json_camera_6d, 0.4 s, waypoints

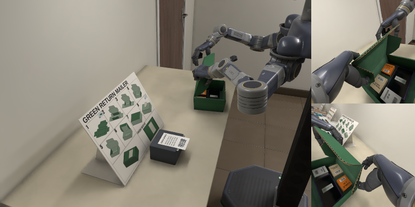R 269 -232 1482, -7 99 12, -94 -2 -34, 48, tips 11 15 124, 23 79 125, 6 79 125, -10 40 60, -21 40 55. L 243 -121 1314, 1 53 85, 70 60 -39, 44, tips 13 -19 124, 24 -79 125, 6 -78 125, -10 -40 60, -21 -40 55. Base. Camera 742, -2 -86 -51
{"right": {"position": [0.269, -0.232, 1.482], "rotation": [0.337, 0.140, -0.931, -0.939, -0.022, -0.343], "gripper": 0.048, "thumb": [0.011, 0.015, 0.124], "index": [0.023, 0.079, 0.125], "middle": [0.006, 0.079, 0.125], "ring": [-0.010, 0.040, 0.060], "little": [-0.021, 0.040, 0.055]}, "left": {"position": [0.243, -0.121, 1.314], "rotation": [0.717, -0.597, 0.360, 0.697, 0.604, -0.386], "gripper": 0.044, "thumb": [0.013, -0.019, 0.124], "index": [0.024, -0.079, 0.125], "middle": [0.006, -0.078, 0.125], "ring": [-0.010, -0.040, 0.060], "little": [-0.021, -0.040, 0.055]}, "base": [0.000, 0.000, 0.000]}

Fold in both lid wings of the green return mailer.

{"right": {"position": [0.302, -0.212, 1.485], "rotation": [0.493, 0.194, -0.848, -0.822, -0.215, -0.527], "gripper": 0.042, "thumb": [0.015, 0.017, 0.124], "index": [0.024, 0.076, 0.125], "middle": [0.006, 0.077, 0.125], "ring": [-0.010, 0.041, 0.063], "little": [-0.022, 0.040, 0.057]}, "left": {"position": [0.272, -0.099, 1.320], "rotation": [0.837, -0.436, 0.331, 0.526, 0.807, -0.268], "gripper": 0.041, "thumb": [0.014, -0.020, 0.123], "index": [0.023, -0.078, 0.125], "middle": [0.006, -0.077, 0.125], "ring": [-0.010, -0.040, 0.060], "little": [-0.021, -0.041, 0.054]}, "base": [0.000, 0.000, 0.000]}
